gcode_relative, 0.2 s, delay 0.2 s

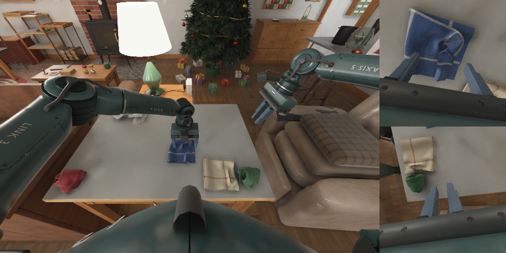R 490 -248 981, -3 34 -94, 100 9 0, 18. L 502 21 809, 0 0 -100, 1 -100 0, 86. Base. Head 0 45. Camera 110 0 1321, 71 0 -71, 0 -100 0

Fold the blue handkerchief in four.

T2 G91 G1 X-0.7 Y14.0 Z-0.3 A-0.8 B0.0 C0.0 S32.4
